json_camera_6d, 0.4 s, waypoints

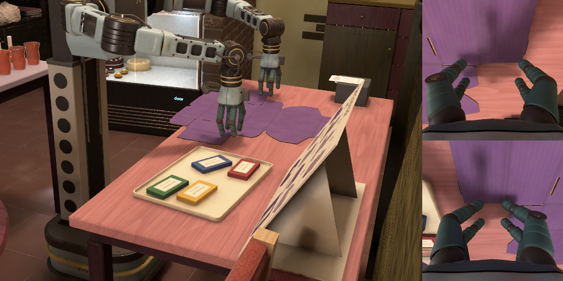R 58 -34 1504, 1 92 38, 36 -36 86, 29, tips 19 -22 131, 19 23 131, -19 23 131, -19 -23 131. L 213 -190 1883, 0 93 37, 36 -35 87, 85, tips 19 51 132, 19 -51 131, -19 -51 131, -19 51 131. Base. Camera 1366, 3 -92 -39
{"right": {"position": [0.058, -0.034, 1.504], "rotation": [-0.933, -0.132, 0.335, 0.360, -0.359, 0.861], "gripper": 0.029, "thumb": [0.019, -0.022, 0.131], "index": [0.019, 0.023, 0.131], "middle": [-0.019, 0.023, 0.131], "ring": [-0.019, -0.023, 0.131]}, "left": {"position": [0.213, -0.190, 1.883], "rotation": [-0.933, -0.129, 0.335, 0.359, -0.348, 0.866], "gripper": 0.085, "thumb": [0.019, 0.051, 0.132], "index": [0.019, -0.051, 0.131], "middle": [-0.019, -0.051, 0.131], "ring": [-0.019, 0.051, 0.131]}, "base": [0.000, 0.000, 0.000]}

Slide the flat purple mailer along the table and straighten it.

{"right": {"position": [0.073, -0.004, 1.487], "rotation": [-0.933, -0.114, 0.342, 0.360, -0.352, 0.864], "gripper": 0.030, "thumb": [0.019, -0.024, 0.131], "index": [0.019, 0.023, 0.131], "middle": [-0.019, 0.023, 0.131], "ring": [-0.019, -0.023, 0.131]}, "left": {"position": [0.244, -0.173, 1.900], "rotation": [-0.935, -0.114, 0.337, 0.355, -0.355, 0.865], "gripper": 0.086, "thumb": [0.019, 0.051, 0.132], "index": [0.019, -0.050, 0.131], "middle": [-0.019, -0.052, 0.132], "ring": [-0.019, 0.051, 0.132]}, "base": [0.000, 0.000, 0.000]}
